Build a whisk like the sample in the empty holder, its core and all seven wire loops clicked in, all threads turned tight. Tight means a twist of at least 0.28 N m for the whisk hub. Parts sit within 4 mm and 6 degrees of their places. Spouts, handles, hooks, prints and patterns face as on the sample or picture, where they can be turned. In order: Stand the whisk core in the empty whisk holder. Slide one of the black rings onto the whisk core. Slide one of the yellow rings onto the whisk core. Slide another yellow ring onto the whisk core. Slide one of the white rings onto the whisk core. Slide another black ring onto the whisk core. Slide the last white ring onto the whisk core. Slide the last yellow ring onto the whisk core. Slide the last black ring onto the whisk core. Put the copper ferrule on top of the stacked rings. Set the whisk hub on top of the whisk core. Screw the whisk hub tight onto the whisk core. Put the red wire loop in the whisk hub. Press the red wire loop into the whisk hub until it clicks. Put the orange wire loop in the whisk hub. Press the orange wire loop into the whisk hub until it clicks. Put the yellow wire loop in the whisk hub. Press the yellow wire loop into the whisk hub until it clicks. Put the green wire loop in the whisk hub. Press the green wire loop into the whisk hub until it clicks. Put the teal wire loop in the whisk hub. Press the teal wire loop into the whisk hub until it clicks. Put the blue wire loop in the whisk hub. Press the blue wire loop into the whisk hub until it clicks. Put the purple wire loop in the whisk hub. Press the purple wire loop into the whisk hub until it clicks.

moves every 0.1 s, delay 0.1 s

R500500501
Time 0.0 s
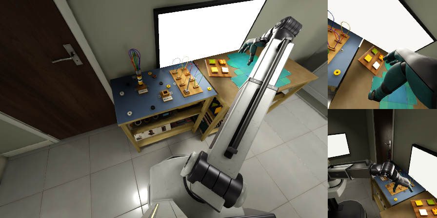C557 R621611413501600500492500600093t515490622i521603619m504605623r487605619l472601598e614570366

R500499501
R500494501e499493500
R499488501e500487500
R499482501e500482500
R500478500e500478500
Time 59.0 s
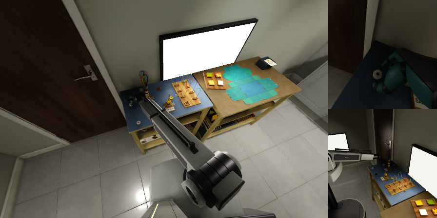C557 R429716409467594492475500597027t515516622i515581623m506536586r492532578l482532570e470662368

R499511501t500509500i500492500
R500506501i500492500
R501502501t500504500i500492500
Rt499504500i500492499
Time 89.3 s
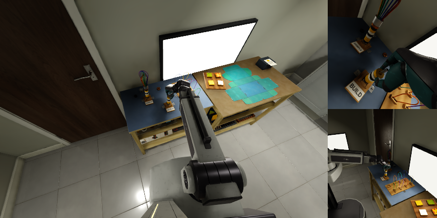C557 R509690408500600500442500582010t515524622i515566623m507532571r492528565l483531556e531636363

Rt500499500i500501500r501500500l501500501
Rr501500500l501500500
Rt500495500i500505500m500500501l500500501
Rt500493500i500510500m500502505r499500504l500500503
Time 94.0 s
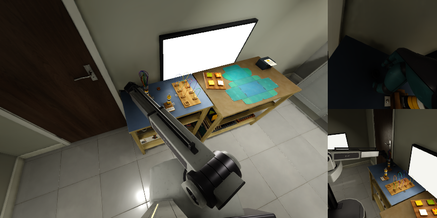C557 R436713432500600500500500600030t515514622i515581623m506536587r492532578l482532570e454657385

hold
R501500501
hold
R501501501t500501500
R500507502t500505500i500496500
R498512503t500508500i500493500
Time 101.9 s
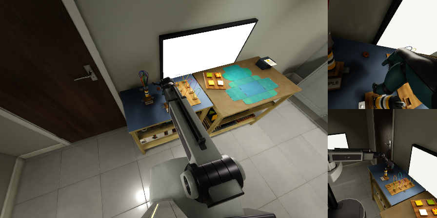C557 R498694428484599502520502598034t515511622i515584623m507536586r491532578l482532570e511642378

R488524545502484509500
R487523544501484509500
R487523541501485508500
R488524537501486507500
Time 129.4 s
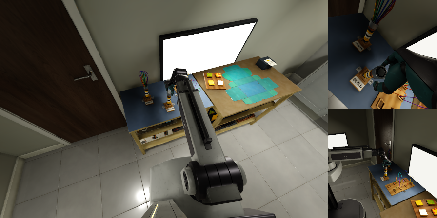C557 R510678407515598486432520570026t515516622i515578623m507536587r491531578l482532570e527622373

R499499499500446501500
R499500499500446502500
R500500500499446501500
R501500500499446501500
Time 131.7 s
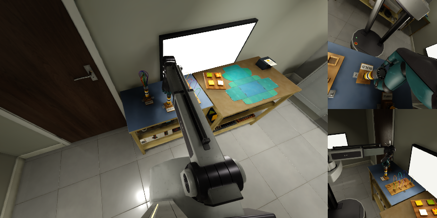C557 R510677407501598519494519402017t515522623i515573623m507536587r491531578l482532570e513623400

R499500501500539500500t502506498i501491499m500499498r500500497l501500499
R499500502500549500500t502512497i501487498m500498496r500499496l501499496
R500500503500553500500t502513497i501486498m500498496r500499496l502499496
R500500503500554501500m500498496r500499496l502499496
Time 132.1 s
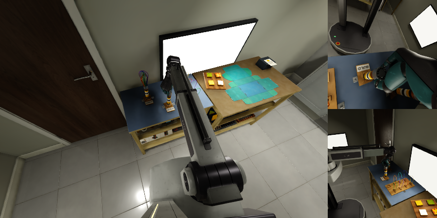C557 R509677407514598513431520430015t515523622i515572623m507535583r492531575l483531567e523623398

R500500503500554501500t502511497m500498496r500499496l502500496
R501500503500554500500t501511497i502486498m500499496r500499496l501499496
R501500503501554500500m500499496r500499496l501499496
R502500503501554500500m500499496r500499496l500499496
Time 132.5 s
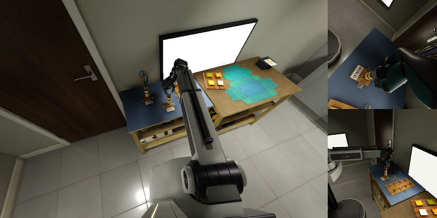C557 R509678407519598500402519493014t515523622i515571623m507533579r492530572l484531562e530623386

R503500503501554500500m500499496r500499496
R503500503501554499500m500499496r500499496l500500498
R504500502500554499500m500499496r500500496
R504500502500554499500
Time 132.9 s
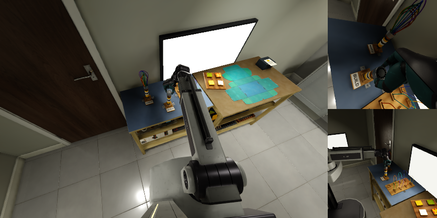C557 R509678407514598486428520567013t516523622i515571623m507532574r492528568l483530558e528623373

R504500502501554499500t500511497m500500497r500500497l500501499
R504500501501554499500
R504500500500554499500
R504500500499554499500m500501499r500501497
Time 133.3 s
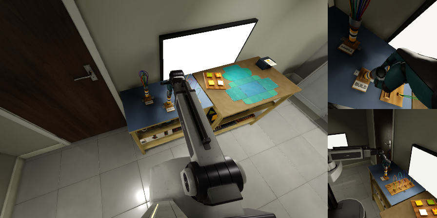C557 R510678407498598481510519598013t516523622i516571623m507532571r492528565l483531557e518622365

R503500500499554499500
R503500499499554499500
R503500499499554500500
R503500499499554500500
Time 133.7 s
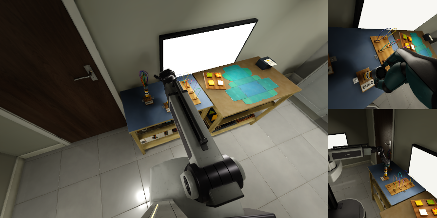C557 R510678407486598487572519567014t516522622i516570623m507533570r492529564l483531556e507622370

R502500498499554499500
R501500498499554499500
R501500499499554500500
R501500499499554500500
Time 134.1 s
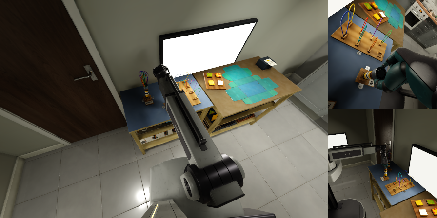C557 R510678407481598502598519492014t515521622i516570623m507533570r492529564l483531556e501623383

R500500499499554500500
R500500499499552501500
R500500499500544501500
R500500500500533500500
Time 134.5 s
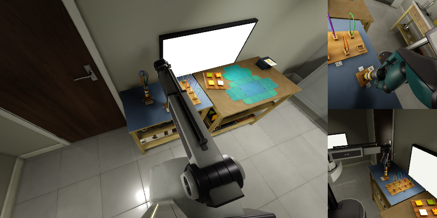C557 R510678406489598516558519421014t514522622i515570623m507533570r492529564l483531556e504623395

R500500501499518501500
hold
hold
hold
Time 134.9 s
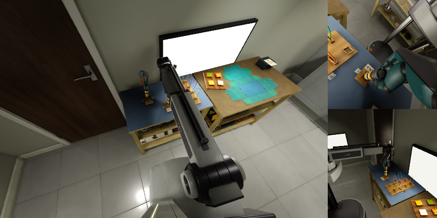C557 R510678406491598516545519413014t514522622i515570623m507533570r492529564l483531556e505623397

hold
hold
R501501501
Rt503513497i501488498
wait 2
R500501501501501500500t502507498i501494499r500500499
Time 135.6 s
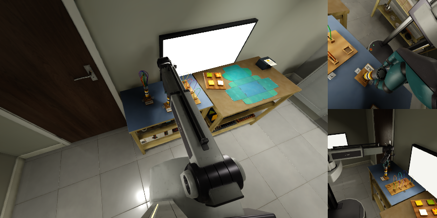C557 R510678407491598516545519413014t514522622i515570623m507533570r492529564l483531556e506623397

R501501501501499500500t499500500i501500500r500500499l500500499
R501500501500488500500t499499500i501500500r499500500l499500500
R501500501500474500500t500499500i499500500r499500500l500500501
R502500502500461500500t500499500i499500500r500500501l501500501
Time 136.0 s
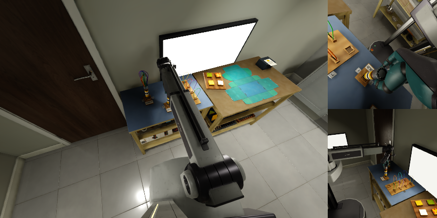C557 R510678407489598516556519419017t514520622i516572623m507533570r492529564l482531556e503623395

R502500502501451500500t500499500i500501500r501500500l501500500
R502500502501447500500t500495500i501504500m500500501r501500500l501500501
R502500502501446500500t500494500i500507500m500502505r500500503l500499505
R502500503501446500500t501496500i500505500m500502510r499501510l500500509
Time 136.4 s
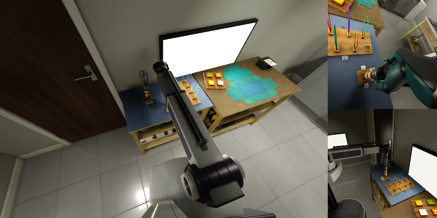C557 R510678407481598504596519478021t514517622i515575623m507533571r493529565l483531557e501623382

R501500503501446500500t501500500m500501506l500500506
R500500503501446500500m499502509r499501506l500501504
R500500502501446500500r499501505l500502507
R500500502501446501500m500501506
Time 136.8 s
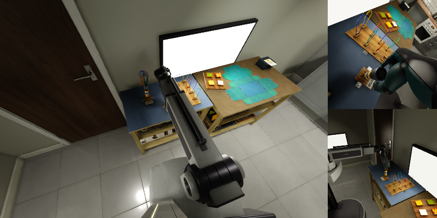C557 R510678407484598489581519555026t515516622i515579623m506535582r492530575l482531565e507623370

R499499502501446501500m500501503r500501502l500500504
R499499502501446501500m500501502l500501502
R499500501501447501500m500501502
R499500501501447501500l500501501
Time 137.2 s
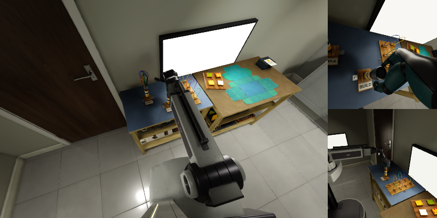C557 R510678408498598480515520597026t515516622i515579623m506536586r491531578l482532570e518623366

R499500501501446501500
R499500501500446502500
R499500500500446502500
R499499500500446501500
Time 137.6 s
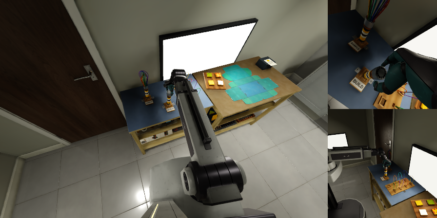C557 R509678407514598487432519571027t515516622i515579623m506536587r491531578l482532570e527623373

R500499500500446501500
R500500499499446501500
R500500499499446501500
R500500499499446501500
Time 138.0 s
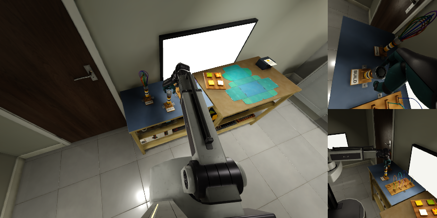C557 R509678407520598500402520508027t515516622i515579623m506536587r491531578l482532570e529623386

R501500499499446500500
R501500499499446500500
R501500499499447500500
R502500499499447500500
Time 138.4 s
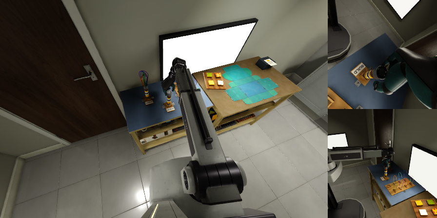C557 R509678407514598515428520434027t515516622i515579623m506536587r491531578l482532570e522623397

R502499499499448499500
R502499500499456499500
R502500500499467500500
R501500500499482500500
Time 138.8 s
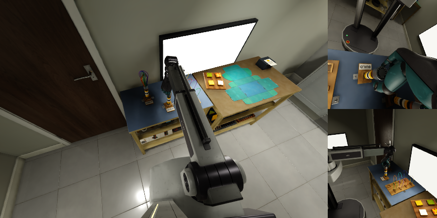C557 R510678407502598520488520403027t515516622i515579623m506536587r491531578l482532570e513623400

hold
hold
hold
Rt500503500
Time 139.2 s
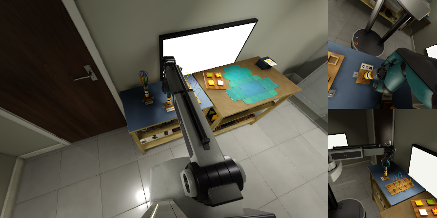C557 R509678407500598519498519402027t515516622i515579623m506536587r491531578l482532570e512623400

R502500500t500506500i499496500
R502499500500501500500t500509500i499493500
R501499501500503500500t500509500i500492500
R500500501500512500500t500498500i500493500
R500500501500524500500t501500499i501492499
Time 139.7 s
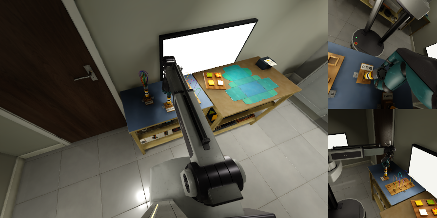C557 R510678407501598519494519402017t514523622i515573623m506536587r491531578l482532570e513623400

R499500501500539500500t501506498i501488499m500499497r500499497l501500499
R499500502500549500500t501512497i502483497m500498496r500499496l501499496
R499500503500553500500t501512497i502483497m500498496r500499496
R500500504500554501500m500498496r500499496l501499496
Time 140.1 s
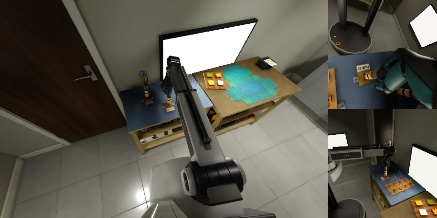C557 R509678407513598515439520424016t515522621i515571623m507535584r492531576l483532567e522623398

R501500504500555501500m500498496r500499496l501500496
R501500504501555500500m500499496r500499496l501500496
R502500504501554500500m500499496r500499496l501500496
R503500504501554500500m500499496r500499496l501500496
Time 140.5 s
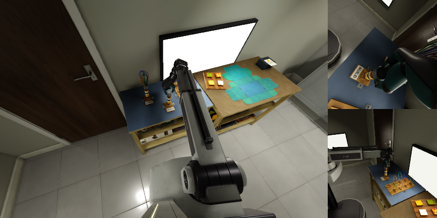C557 R509678407520598501402520493015t516522621i515571623m507533579r492529571l483531562e530623386

R503500504501555500500m500499496r500499496l501500496
R504500503501554499500m500499496r500499496l500500497
R504500503500554499500t499511497m500499496r500500496
R504500502501554499500
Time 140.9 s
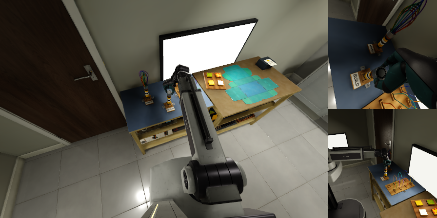C557 R509678407514598486429520567014t516522621i515571623m507532574r492528567l483531557e527623373

R505500502501554499500m500500497r500500497
R505500501500554499500
R505500501500555499500
R505500500500555499500
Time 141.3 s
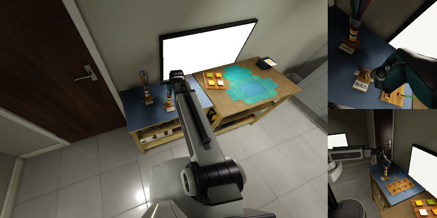C557 R510678408499598480501520598014t516522621i515571623m507532571r492528565l483531557e518623366

R504500499500554499500
R504500499499554499500
R503500499499554499500t498513497m500500499r500501498
R502500498499554499500
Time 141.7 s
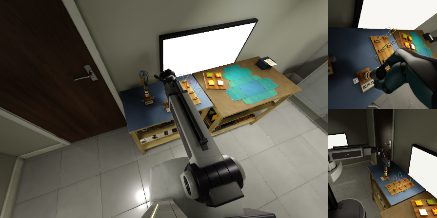C557 R510678407484598489579519558015t516520622i516569623m507532571r492528564l483531556e507623370

R502500498499554499500
R501500498499554500500
R501500498499554500500
R500500498499554500500
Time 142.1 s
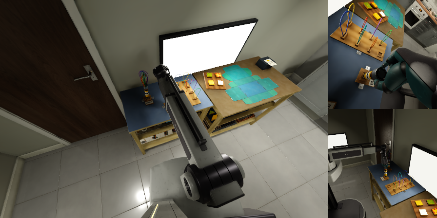C557 R510678407481598502598519491015t515520622i515569623m507532570r492529564l483531556e501623383

R500500499499553500500
R499500499499552500500
R499500499499544500500
R500500500500532500500
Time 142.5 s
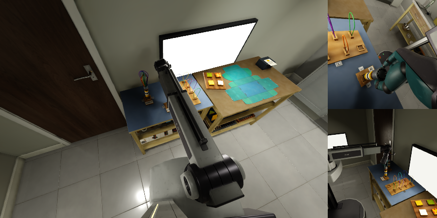C557 R510678406488598515563519425015t514521622i515569623m507532570r492529564l483531556e504623395

R500500501500517500500t501511498i501488498
R500500501500506501500t502508499i501493499
Rt502507499m500501502r499501500l501500502
Rt502506499i501493499m500501503r499501501l501500503
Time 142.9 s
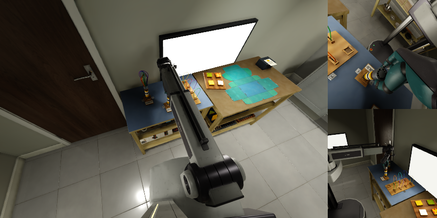C557 R510678407491598517544519412016t514521622i516570623m507533571r492529565l483531557e506623397

Rt501504499i500494499r500500501l500500502
R501500501500500500500t500502500i500498500m500500499r500500499l500499500
R501500501500498500500t499500500i499500500m500499498l500500498
R501500501500488500500t500499500i500501500r500500498
R501500501500474500500t500499500
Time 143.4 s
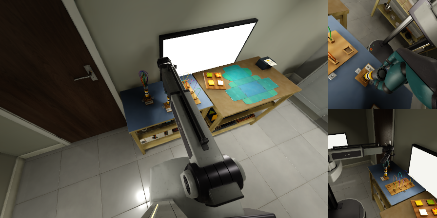C557 R510678407491598517547519414017t514520622i515572623m507532571r492529565l483531557e505623396

R501501501500460500500t500499500i501501500
R502500502500451500500t500497500i500503500
R502500502501447500500t500495500i500506500m500500503r500500503l500500502
R502500502501446500500t501497500m500501506l500499506
